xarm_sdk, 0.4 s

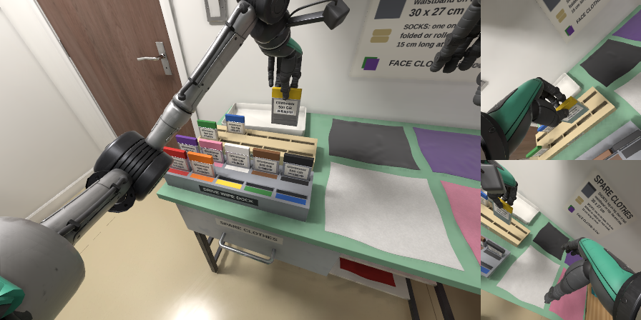R 512 -145 1129, 0 0 -100, 100 0 0, 96, tips 15 -12 123, 21 106 124, 4 106 125, -13 107 122, -28 104 102. L 642 91 1042, 10 0 -100, -98 17 -9, 3, tips 17 -36 124, 25 -55 125, 4 -53 125, -12 -51 122, -28 -52 109. Base. Head 20 30. Camera 176 31 1231, 69 30 -66, 33 -94 -7
right.set_servo_cartesian([511.5, -144.7, 1129.1, -179.9, 0.0, 90.0])
right.set_gripper_position(850)
right.move_thumb(14.9, -12.0, 123.1)
right.move_index(21.1, 105.6, 124.2)
right.move_middle(3.9, 106.3, 125.3)
right.move_ring(-12.6, 106.7, 121.6)
right.move_little(-28.2, 104.3, 102.2)
left.set_servo_cartesian([642.3, 91.2, 1041.6, -174.6, 1.0, -99.6])
left.set_gripper_position(31)
left.move_thumb(16.9, -35.5, 124.2)
left.move_index(24.9, -55.0, 125.3)
left.move_middle(3.9, -53.0, 124.9)
left.move_ring(-11.8, -50.6, 122.0)
left.move_little(-27.7, -51.6, 109.0)
base.move(0.0, 0.0, 0.0)
head.move(20.0, 29.9)

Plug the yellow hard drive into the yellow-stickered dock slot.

right.set_servo_cartesian([511.1, -145.0, 1129.4, -180.0, 0.0, 90.0])
left.set_servo_cartesian([563.1, 145.5, 1040.5, -175.3, 1.1, -99.6])
left.set_gripper_position(0)
left.move_thumb(17.1, -65.3, 110.9)
left.move_index(20.0, -38.0, 117.6)
left.move_middle(4.5, -46.7, 121.6)
left.move_ring(-11.0, -44.4, 118.9)
base.move(-0.1, -0.1, 0.0)
